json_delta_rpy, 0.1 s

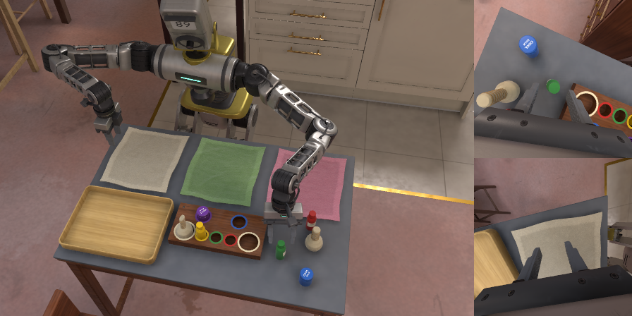R 331 -219 116, 0 0 -100, -99 -11 0, 46. L 530 450 92, 32 10 -94, 29 -96 0, 54. Base. Camera 1197 575 1300, -59 -23 -77, -32 95 -3

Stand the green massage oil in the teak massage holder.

{"left": {"position": {"x": 0.3, "y": 0.3, "z": -2.8}}}
